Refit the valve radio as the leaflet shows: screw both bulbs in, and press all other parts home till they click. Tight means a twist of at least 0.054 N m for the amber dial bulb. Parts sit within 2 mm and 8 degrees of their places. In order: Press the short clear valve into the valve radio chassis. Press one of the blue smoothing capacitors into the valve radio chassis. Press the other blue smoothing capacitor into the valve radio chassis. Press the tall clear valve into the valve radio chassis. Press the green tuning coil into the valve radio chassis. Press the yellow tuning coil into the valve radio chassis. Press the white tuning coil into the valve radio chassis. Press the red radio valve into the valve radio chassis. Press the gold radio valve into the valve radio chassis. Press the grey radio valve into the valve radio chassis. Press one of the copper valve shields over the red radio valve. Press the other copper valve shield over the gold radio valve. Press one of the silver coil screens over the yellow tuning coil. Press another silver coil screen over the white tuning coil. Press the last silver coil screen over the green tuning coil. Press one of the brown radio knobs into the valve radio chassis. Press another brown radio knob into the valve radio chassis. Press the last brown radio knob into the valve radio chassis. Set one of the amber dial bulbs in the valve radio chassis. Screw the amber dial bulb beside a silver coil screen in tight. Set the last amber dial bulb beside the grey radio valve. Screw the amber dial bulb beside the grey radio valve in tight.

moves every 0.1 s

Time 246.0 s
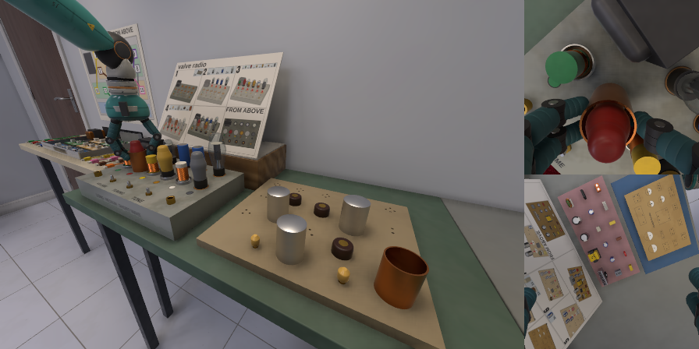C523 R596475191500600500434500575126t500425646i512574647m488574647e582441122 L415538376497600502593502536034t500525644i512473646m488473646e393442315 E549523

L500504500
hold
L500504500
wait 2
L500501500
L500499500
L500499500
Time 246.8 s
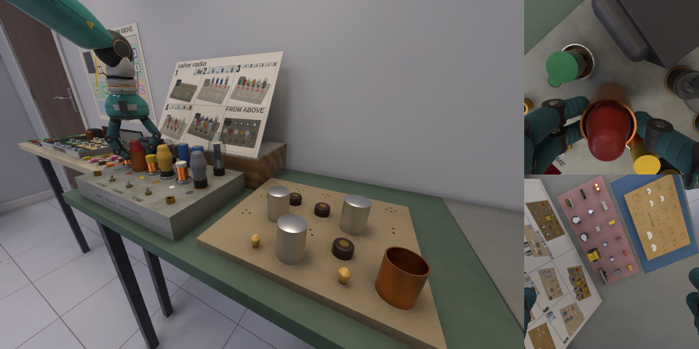C523 R596474191501600500434500575126t500425646i512574647m488574647e582441121 L415537375497600501593503536034t500525644i512473646m488474646e393441314 E549523

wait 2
Lt500483494i500514496m500514496
L499500500t500499500i500501500m500501500
Lt500501500i500499500m500499500
Lt500502500i500497500m500498500
L499499500t500503500i500496500m500497500
L499497500t500506500i500494500m500494500
L500491500t500507500i500496500m500495500
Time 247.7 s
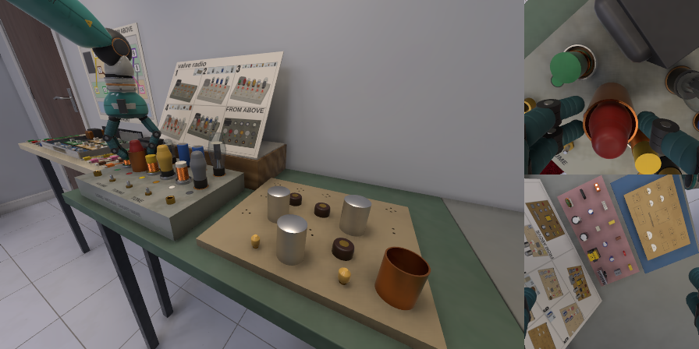C523 R596474191501600500434500575126t500425646i512574647m488574647e582441121 L414536375497600501593503536046t500531645i512468646m488468646e393441313 E549523

L502482499i500497500
L505472497i500498500m500498500
L509466494t500502501e492495488
L519469487
L530477480
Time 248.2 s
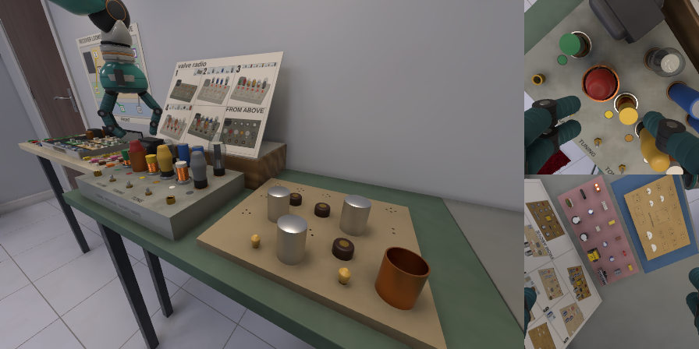C523 R596474191501600500434500575126t500425646i512574647m488574647e582441121 L421521371497600502593502536053t500536645i512466646m488466646e390438308 E549523

L539488474
L545498470499500499500
L548504468
L548506468
L548507468
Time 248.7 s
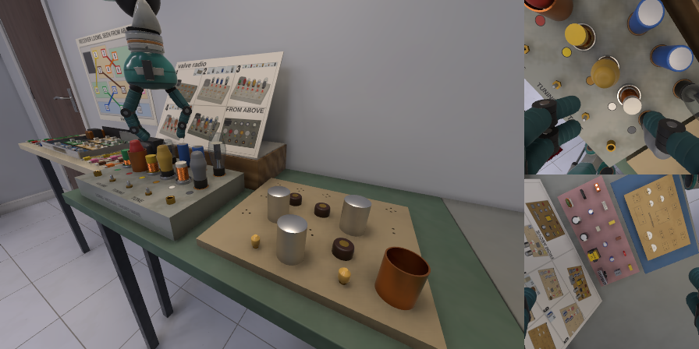C523 R596474191501600500434500575126t500425646i512574647m488574647e582441121 L446521354497600501593502536053t500536646i512466646m488466646e391437309 E549523

L548507469
L548507469
L548508469499500499500
L548508468
L548507468500500499500
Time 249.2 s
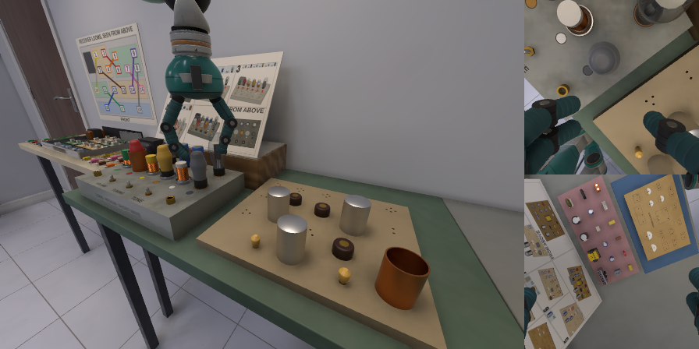C523 R596474191501600500434500575126t500425646i512574647m488574647e582441121 L473525337498600501593502536053t500536646i512466646m488466646e402445323 E549523

L548506468e536518529
L548506469
L549507469499500499500
L548508468
L547507469
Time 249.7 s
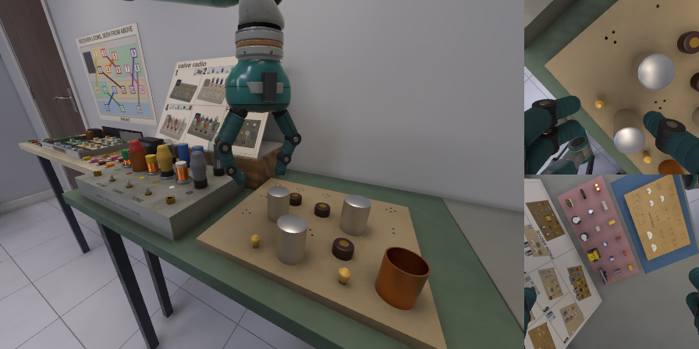C523 R596474191501600500434501575126t500425646i512574647m488574647e582441121 L500528320499600500594501535053t500536646i512466646m488466646e426456338 E549523

L547506468500500499500
L548507468e558515508
L549507468e561513502
L547507469500500499500e559513496
L547508468e557513491
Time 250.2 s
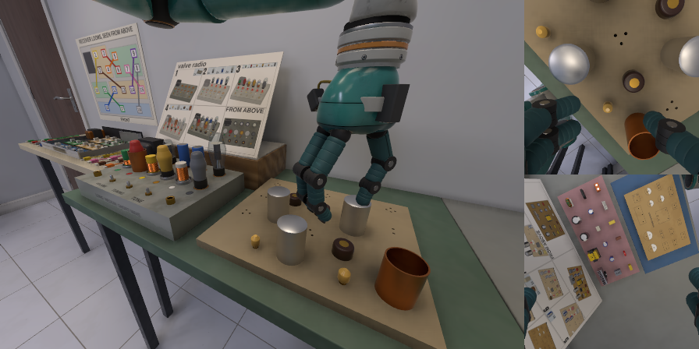C523 R596474191501600500434501575126t500425646i512574647m488574647e582441121 L524532304499600500594501535053t500536646i512466646m488466646e460465341 E549523

L543510471e552513488
L537512475e543512487
L524515484
L512513493
L503509498
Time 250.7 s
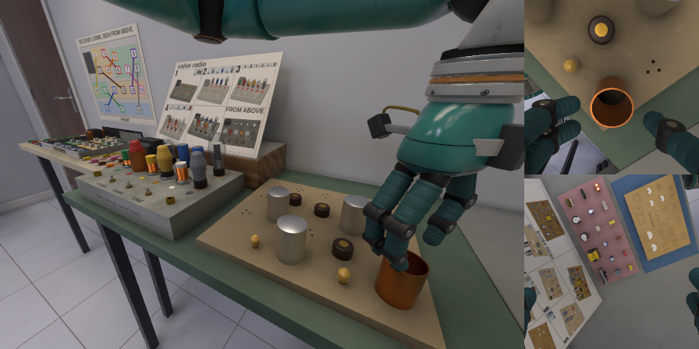C523 R596475191501600500434500575126t500425646i512574647m488574647e581441121 L540539293499600500594500535053t500536646i512466646m488466646e480471335 E549523

L501502500
hold
hold
L500504500
L500509500
L501513500t500494499i500504500m500504500
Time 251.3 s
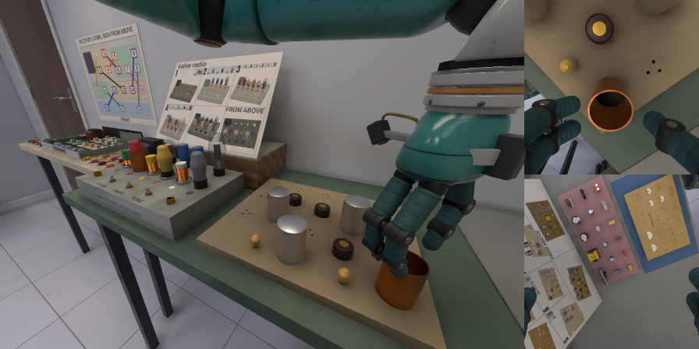C523 R596475191501600500434500575126t500425646i512574647m488574647e582441121 L541541293500600500594500535053t500536646i512466646m488466646e480473335 E549523

L501514500t500496500i500503500m500503500
L501513500t500493499i500505500m500505500
L500510500t500484496i500513497m500513497
L500505500t500496500i500503500m500503500
Lt500503501i500499501m500498501
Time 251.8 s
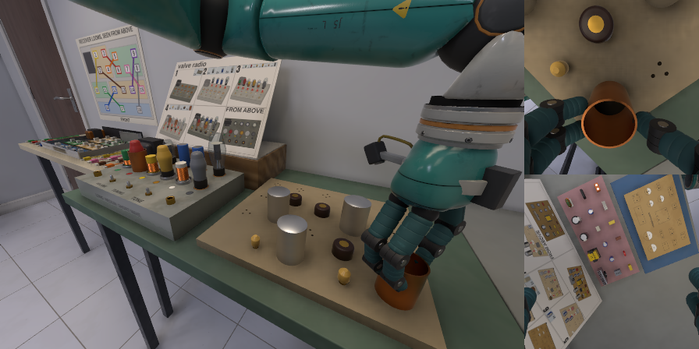C523 R596475191501600500434500575126t500425646i512574647m488574647e582441121 L541547293500600500594500535037t500527644i512472646m488473646e481476335 E549523

Lt500497500i500502500m500502500
L500501500t500482495i500513497m500513497
Lt500470488i500523493m500523493
Lt500468485i500526491m500525491
Li500527491m500526491
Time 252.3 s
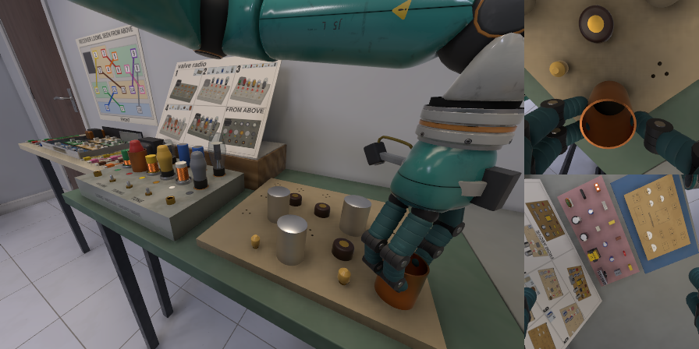C523 R596475191501600500434500575126t500425646i512574647m488574647e582441121 L541547293500600500594500535035t500525644i512472646m488474646e481476335 E549523

Lt500469486i500528491
hold
hold
L499488501
L497475503
L488466509
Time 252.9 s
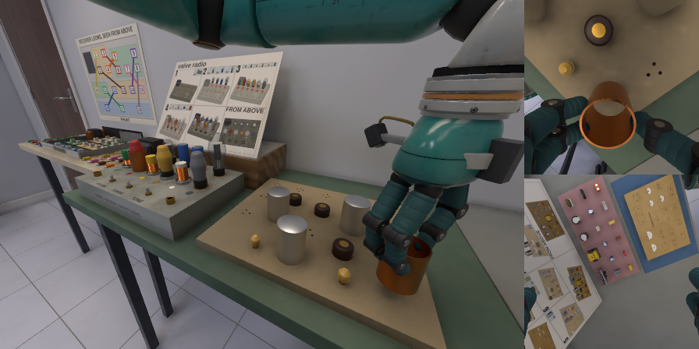C523 R596475191501600500434500575126t500425646i512574647m488574647e582441121 L541542293500600500594500535034t500524644i512472646m488474646e479473335 E549523

L476462515
L465465524
L457474530
L452482533
L451486533e437481503
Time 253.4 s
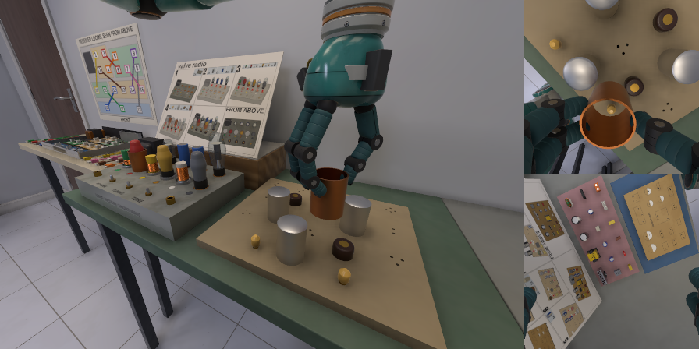C523 R596475191501600500434500575126t500425646i512574647m488574647e582441121 L521525307501600500594499535034t500524644i512473646m488474646e454462341 E549523

L451487533e436480497
L451487534e435482491
L451488534e439480484
L451487534e441479479
L450487534
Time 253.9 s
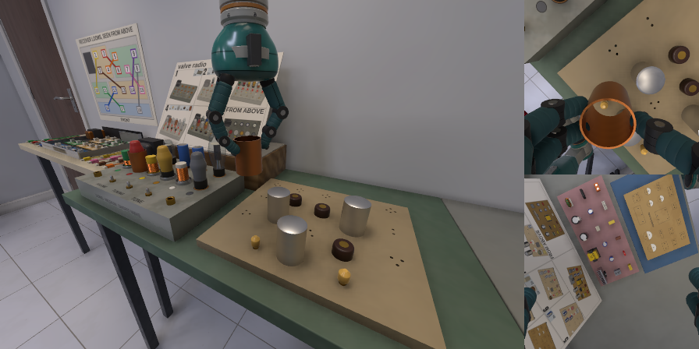C523 R596475191501600500434500575126t500425646i512574647m488574647e581441121 L493518325501600500593499535034t500524644i512472646m488474646e419451334 E549523

L451488534
L451486534
L451487534
L451487534
L451488534
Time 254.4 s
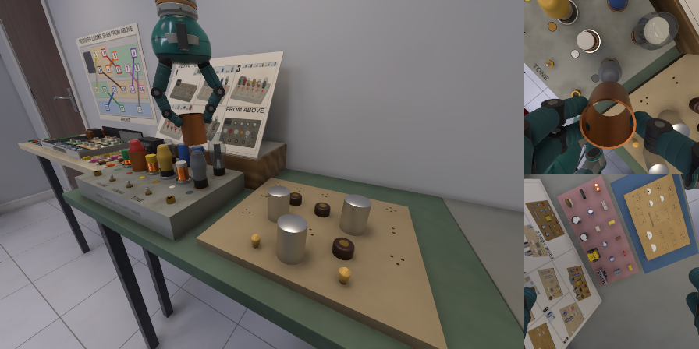C523 R596474191501600500434500575126t500425646i512574647m488574647e582441121 L466511344501600500593499536034t500524644i512472646m488474646e397441317 E549523

L450489534
L452492533e485495482
L457499530e490499489
L465507525
L479515515
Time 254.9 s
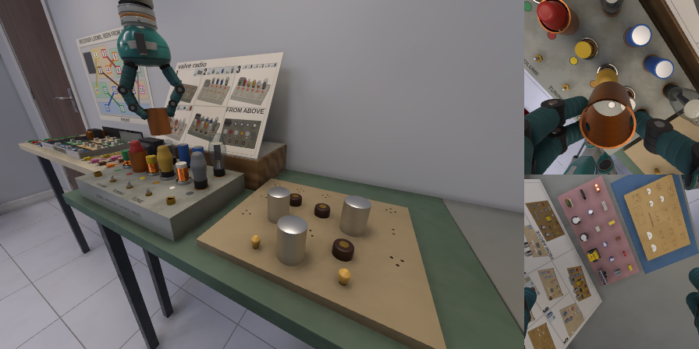C523 R596475191501600500434500575126t500425646i512574647m488574647e582441121 L441510361501600499593500536034t500524644i512472646m488474646e389438308 E549523

L492516506
L498510501
hold
L501500500
hold
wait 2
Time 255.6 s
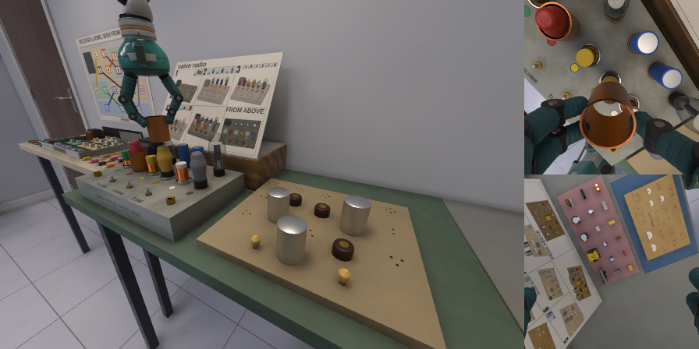C523 R596475191501600500434500575126t500425646i512574647m488574647e581441121 L439514362500600500593500535034t500524644i512472646m488474646e390438308 E549523

L500502499500500501500
L501505499501500502500
L502508499501500502500
L501511499501500502500
L500515500
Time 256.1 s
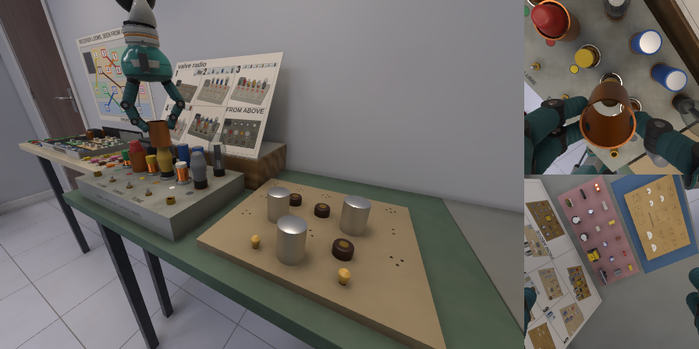C523 R596475191501600500434500575126t500425646i512574647m488574647e581441121 L440517362497600501593502535034t500524644i512472646m488474646e390439309 E549523

L500519500t500470487i500528489m500526491
L500522500
L500522500
L500522500
L500522500
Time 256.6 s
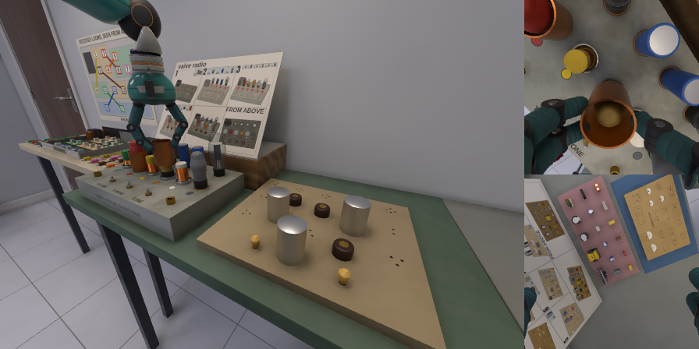C523 R596475191501600500434500575126t500425646i512574647m488574647e581441121 L440529362497600501593502535034t500525644i512473646m488474646e393440313 E549523

L500519500
L500515500
L501511500
L500509500
L500508500
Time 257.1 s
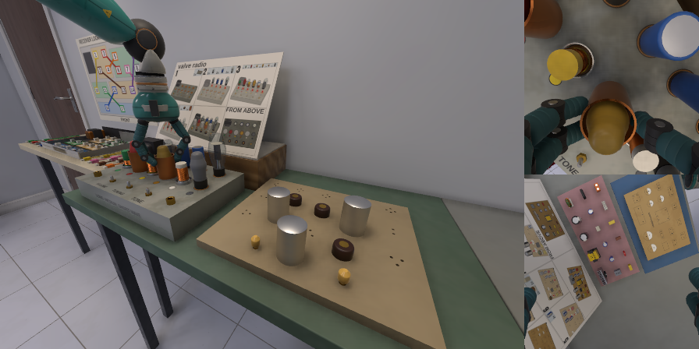C523 R596475191501600500434500575126t500425646i512574647m488574647e581441121 L440537362497600501594502535034t500525644i512473646m488474646e394442315 E549523

L500507500
L500509500
L500511500
L500511500499500500500t500469485i500526491
L500511500
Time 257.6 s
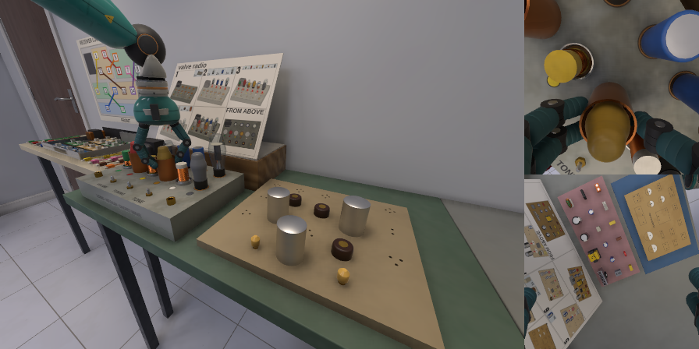C523 R596475191501600500434500575126t500425646i512574647m488574647e581441122 L440538362497600502593502536034t500524644i512473646m488474646e395442316 E549523

L500510500
L500508500
L500506500
L500504500
L500503500
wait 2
L500501500
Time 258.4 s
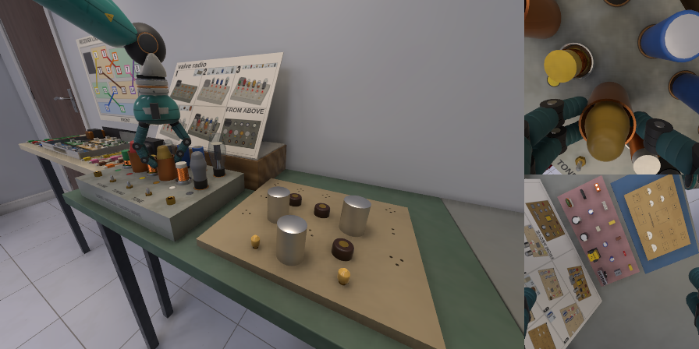C523 R596475191501600500434500575126t500425646i512574647m488574647e581441121 L440538362497600501593502536034t500524644i512472646m488474646e395442316 E549523

L500498500
hold
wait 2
Lt500477491i500521494m500520494
Lt500492498i500507499m500507499
L499499500t500501500i500499500m500499500
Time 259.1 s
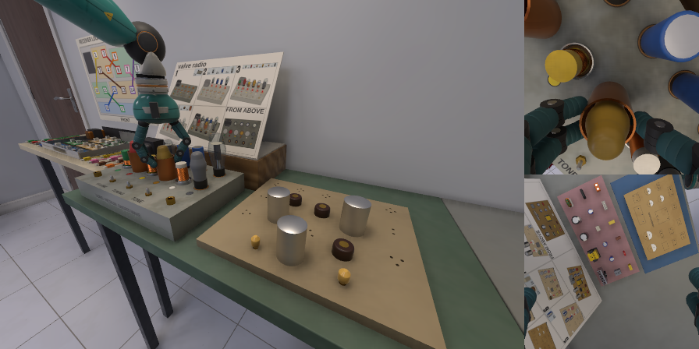C523 R596475191501600500434500575126t500425646i512574647m488574647e581441121 L440538362497600501593502536035t500525644i512472646m488473646e395442316 E549523

Lt500502500i500498500m500498500
L499499499t500502500i500497500m500497500
L499497499t500503500i500496500m500496500
L500491500t500506500i500495500m500495500
L501483500t500507500i500497500
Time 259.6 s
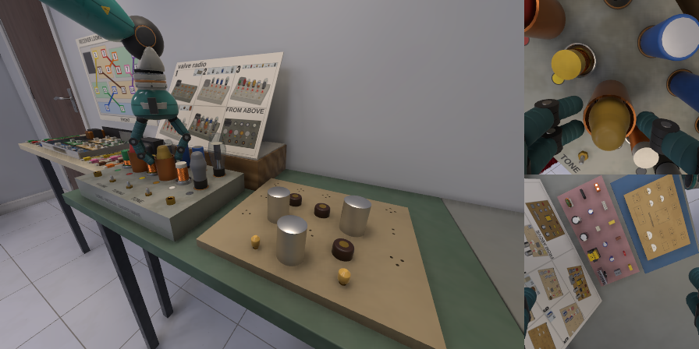C523 R596475191501600500434500575126t500425646i512574647m488574647e581441121 L439534362497600501593502536046t500531645i512467646m488468646e394441315 E549523

L505472498t500506501i500498500m500497500
L511466495m500498500e494498493
L523469490500499500500i500499500
L535480485499498500500
L545492480499498500500
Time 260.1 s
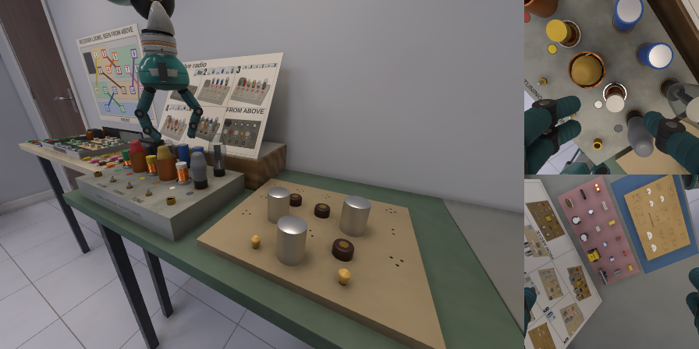C523 R596475191501600500434500575126t500425646i512574647m488574647e581441121 L452520357497600501593502537053t500536645i512466646m488466646e394441314 E549523

L551501478499498499500
L552507477499498499500
L553510477500498499500
L553510477500498499500
L553510477499498499500
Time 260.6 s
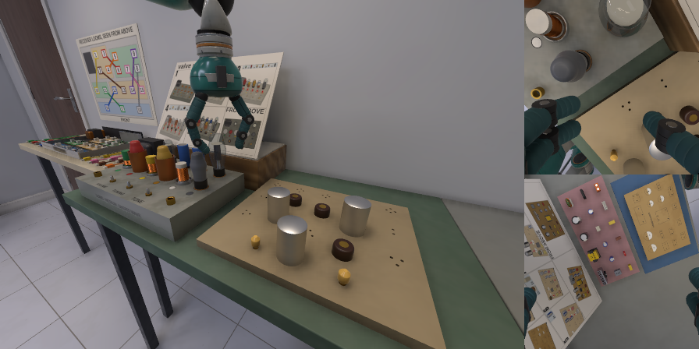C523 R596475191501600500434500575126t500425646i512574647m488574647e581441121 L481524344498600500591501541053t500536645i512466646m488466646e408448328 E549523

L553512477499498499500e541516525
L551513478500498498500e544516521
L546518480500498499500
L537523483
L522522490
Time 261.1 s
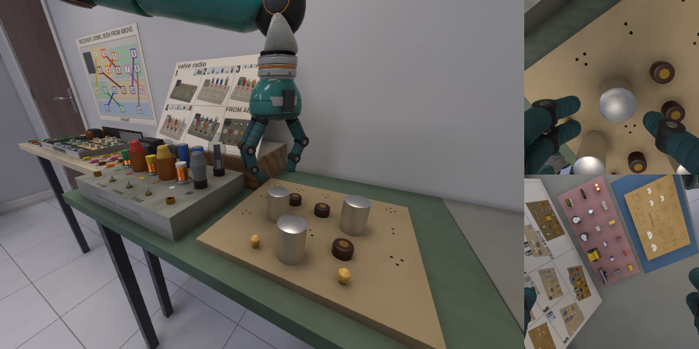C523 R596475191501600500434500575126t500425646i512574647m488574647e581441121 L504532334499600500590501543053t500536645i512466646m488466646e431459340 E549523

L509519496500500499500
L502510499
hold
L500500500
hold
L500501500
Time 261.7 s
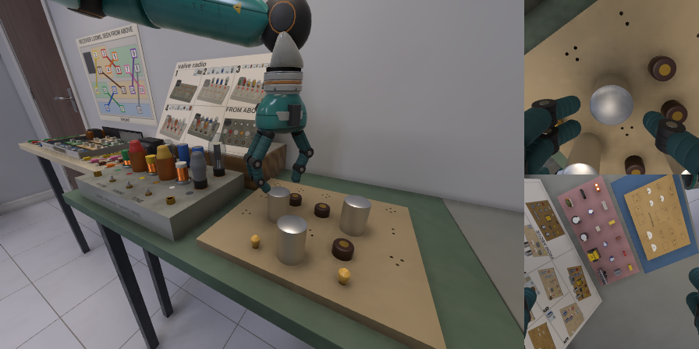C523 R596475191501600500434500575126t500425646i512574647m488574647e581441121 L507538333500600500590500543053t500536645i512466646m488466646e434462340 E549523

L500503500
L500506501
L501510502
L501512502
L500512501t500494499i500504500m500504500
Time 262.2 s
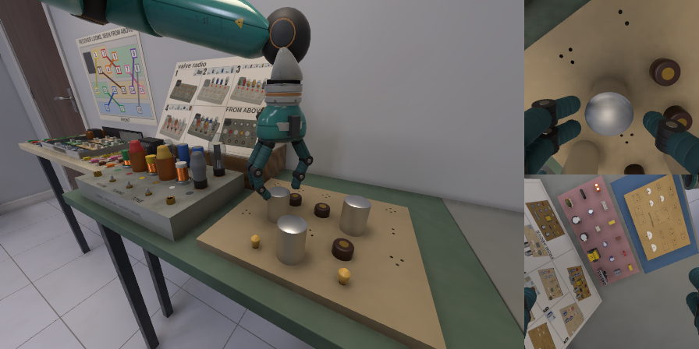C523 R596475191501600500434500575126t500425646i512574647m488574647e582441121 L507542334500600500590500543053t500536645i512466646m488466646e435463341 E549523

L500512500t500497500i500503500m500503500
L500510500t500494499i500505500m500505500
L501507500t500484496i500513497m500513497
Lt500496500i500503500m500503500
L500501500t500503501i500499500m500498500
Lt500498500i500502500m500502500
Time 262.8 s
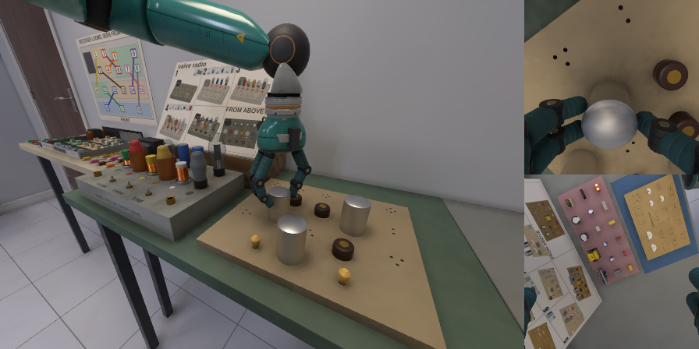C523 R596475191501600500434500575126t500425646i512574647m488574647e582441121 L507546333500600500590500543040t500528645i512471646m488472646e436466341 E549523

Lt500483495i500513497m500513497
Lt500470488i500523493m500523493
Lt500468486i500525492m500525492
Li500526491m500526491
hold
hold
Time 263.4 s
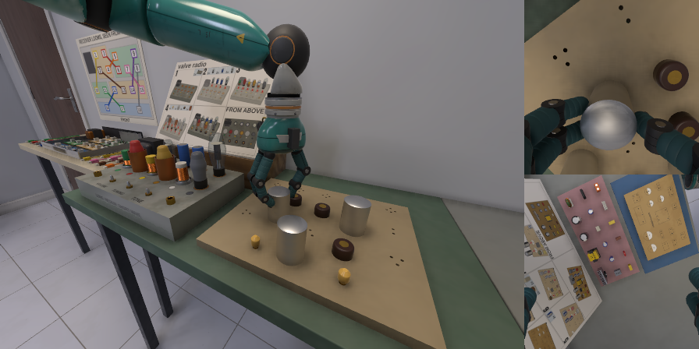C523 R596475191501600500434500575126t500425646i512574647m488574647e582441121 L507546333500600500590500543034t500525644i512473646m488474646e436466341 E549523

L499488500i500526491
L497475501500499500500
L490461504500498500500
L481453507500497500500
L469455512500497500500
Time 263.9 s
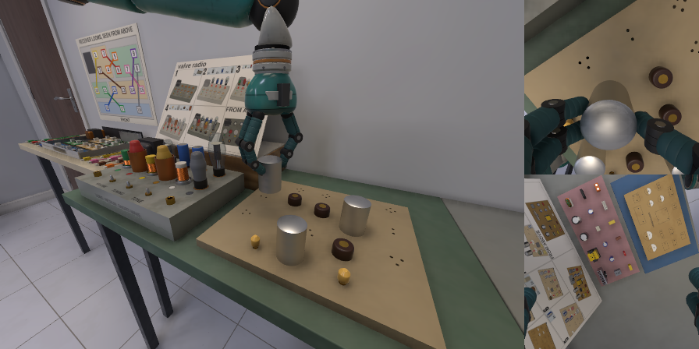C523 R596475191501600500434500575126t500425646i512574647m488574647e581441121 L501528336500600500589499546034t500525644i512473646m488474646e429458339 E549523

L458461517500496500500
L452469519500496500500
L448475521500495501500
L447478521499495501500
L447480522499495500500
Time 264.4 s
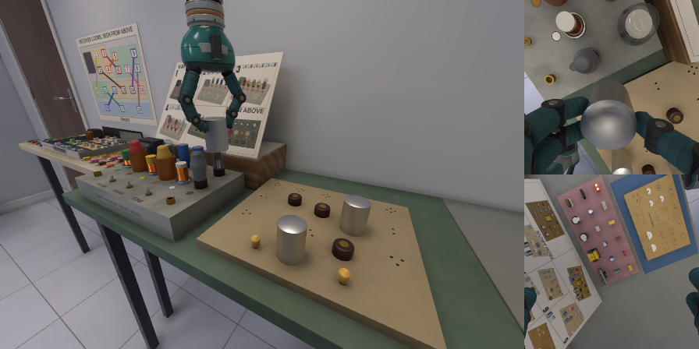C523 R596475191501600500434500575126t500425646i512574647m488574647e582441121 L473512347500600500584500554034t500525644i512473646m488474646e404445325 E549523

L448486522500496500500
L451495520500497501500e475491474
L461510516500497501500
L474523511
L486525506
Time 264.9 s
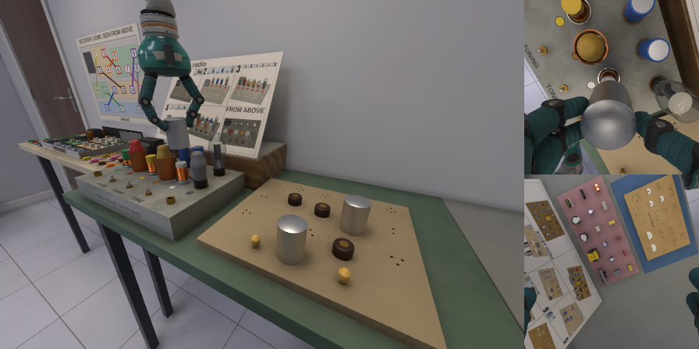C523 R596475191501600500434500575126t500425646i512574647m488574647e582441121 L452516355500600499581500558034t500525644i512473646m488474646e393440313 E549523

L495521502
L500512500
hold
hold
L500500500
hold
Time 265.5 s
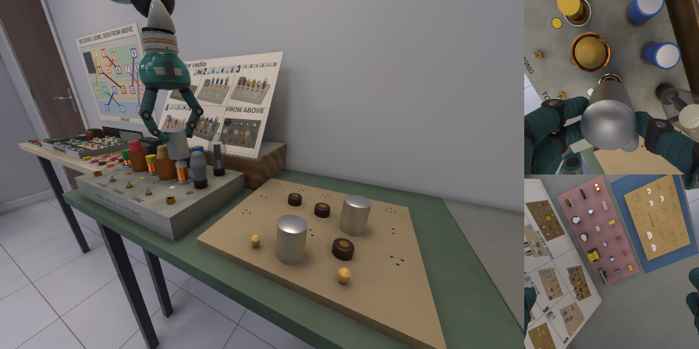C523 R596475191501600500434500575126t500425646i512574647m488574647e582441121 L452521355500600500581500558034t500525644i512473646m488474646e393440314 E549523

L500503500500499500500
L500506500
L500509500
L500512500
L500518500
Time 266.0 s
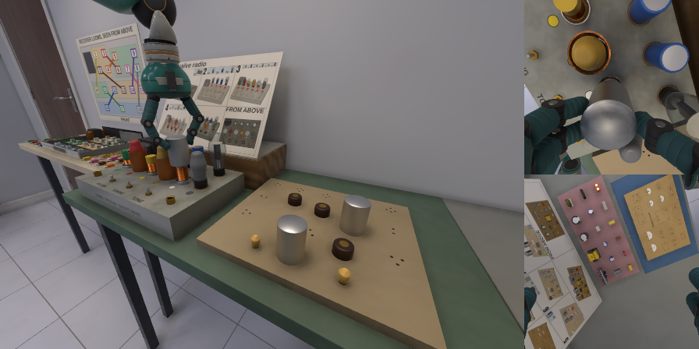C523 R596475191501600500434500575126t500425646i512574647m488574647e582441121 L452524355500600500581500559034t500525644i512473646m488474646e394441315 E549523

L500522500
L500521500
L500517501
L499513500
L500509500
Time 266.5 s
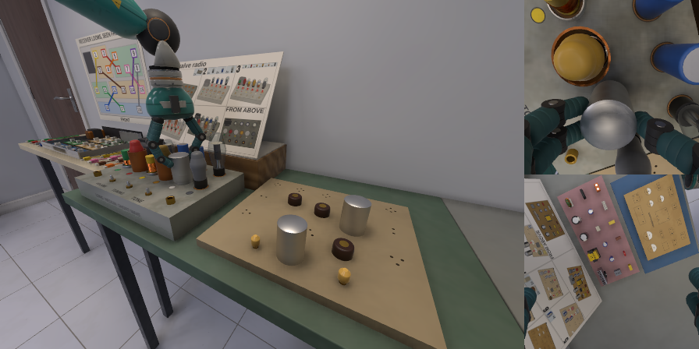C523 R596475191501600500434500575126t500425646i512574647m488574647e582441121 L451535355500600500581500559034t500525644i512473646m488474646e396443317 E549523

L501508500
L500508500
L499507500
L499509500
L499510500
L499510500
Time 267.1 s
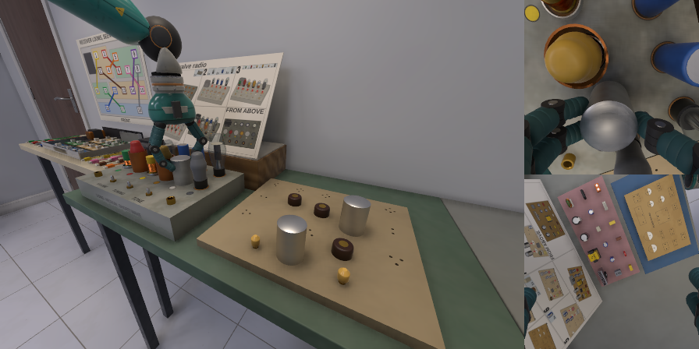C523 R596475191501600500434500575126t500425646i512574647m488574647e581441122 L452537356500600500581500559034t500525644i512473645m488474645e397444319 E549523

hold
L499508499
L499505499
L499503500
hold
hold
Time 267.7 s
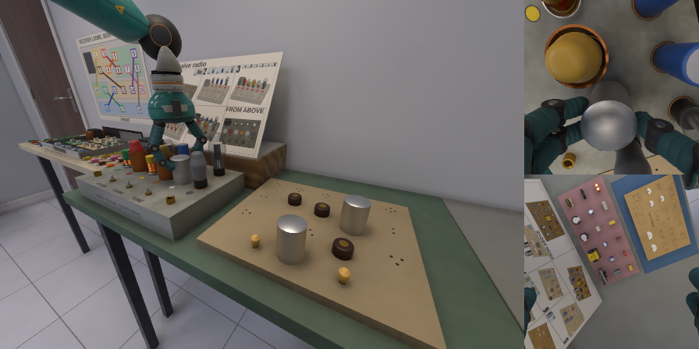C523 R596475191501600500434500575126t500425646i512574647m488574647e582441121 L452537356500600500581500559034t500525644i512473645m488474645e397443319 E549523

L499493499
L499481499
L500463500
L498452500
L491452504e489495486
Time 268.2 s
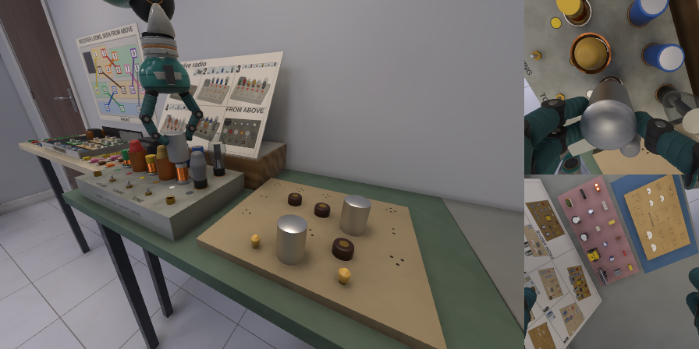C523 R596474191501600500434500575126t500425646i512574647m488574647e582441121 L451522355500600500581500559034t500525644i512473646m488474646e394440314 E549523

L481460511e488498486
L466478519
L455494524
L454509524
L463519520
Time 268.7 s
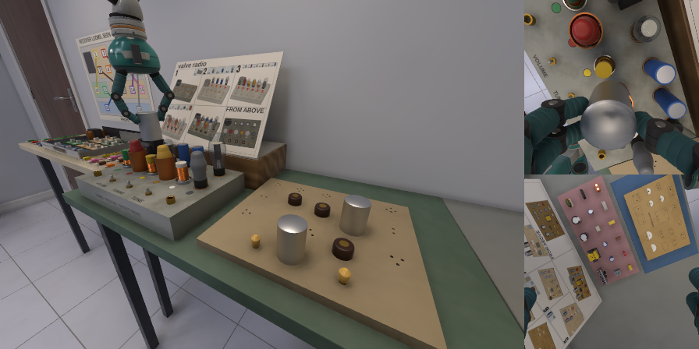C523 R596474191501600500434500575126t500425646i512574647m488574647e582441121 L431514366500600500581500559034t500525644i512473646m488474646e389438307 E549523

L478523512
L492521505
L499512501
L500504499
hold
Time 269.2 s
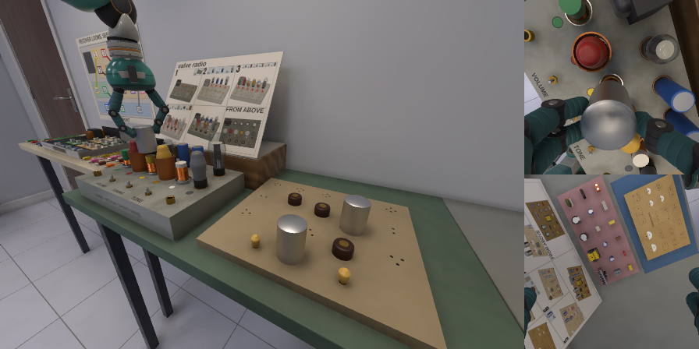C523 R596474191501600500434500575126t500425646i512574647m488574647e582441121 L427521368500600500581500559034t500525644i512473646m488474646e389439308 E549523

hold
L501503501
L501506501
L501509501
L500512500
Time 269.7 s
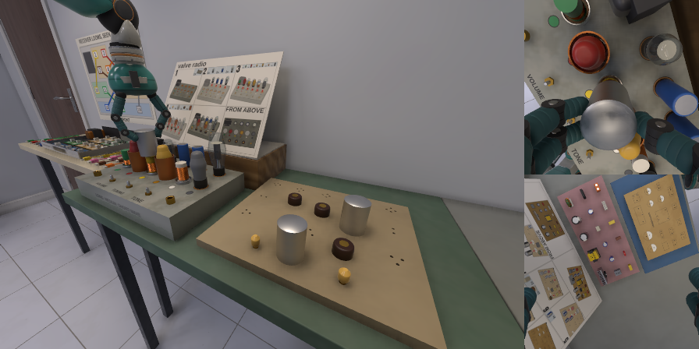C523 R596474191501600500434500575126t500425646i512574647m488574647e582441121 L427524369500600500581500559034t500525644i512473646m488474646e390439309 E549523

L500517500
L500521500
L500521500
L500517500
L500512501
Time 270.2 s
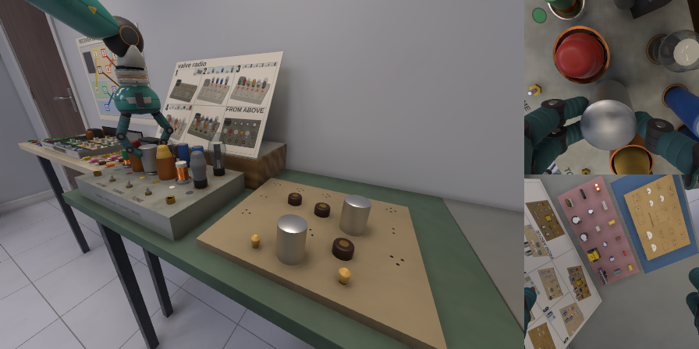C523 R596474191501600500434500575126t500425646i512574647m488574647e582441121 L427533369500600500581500559034t500525644i512473646m488474646e392440312 E549523

L500510500
L500509500
L500508500
L500508500
L500510500
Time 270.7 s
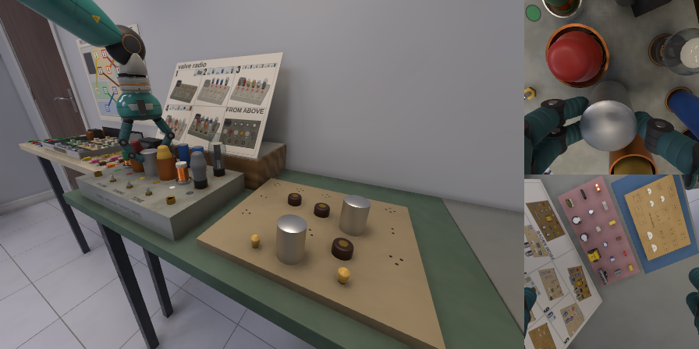C523 R596475191501600500434500575126t500425646i512574647m488574647e581441122 L427537369500600500581500559034t500525644i512473646m488474645e393441314 E549523

L500511500
L500511500
L500510500
L500508500
L500506500
L500504500
L500504500
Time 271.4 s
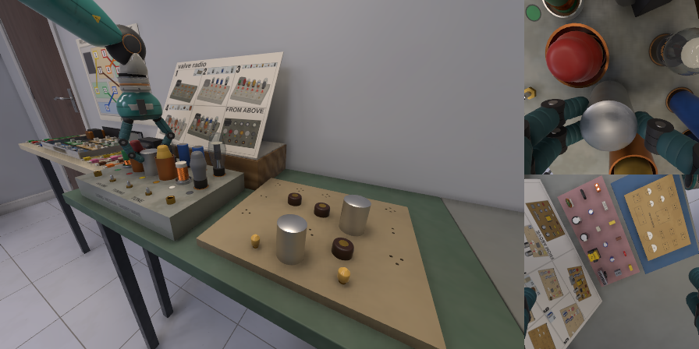C523 R596475191501600500434500575126t500425646i512574647m488574647e582441122 L427536369500600500581500559034t500525644i512473645m488474645e393441314 E549523

hold
hold
L500501500
L500498500
L500498500
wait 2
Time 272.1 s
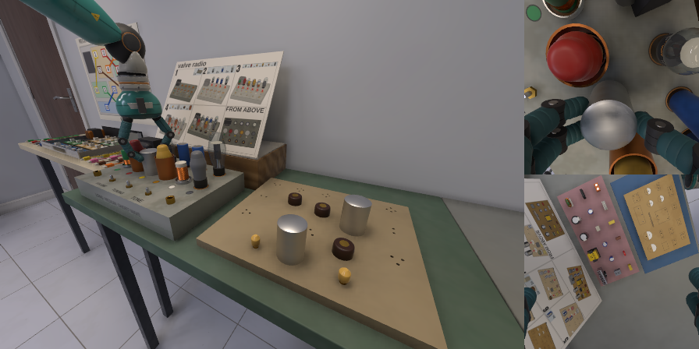C523 R596474191501600500434500575126t500425646i512574647m488574647e582441121 L427536369500600500581500559034t500525644i512473646m488474646e393441313 E549523

Lt500476491i500520495m500519495
L499499500t500492498i500507499m500507499
Lt500501500i500499500m500499500
Lt500502500i500498500m500498500
L499499500t500502500i500497500m500497500
L499497500t500503500i500496500m500496500
L500490500t500506500i500496500m500495500e495501496
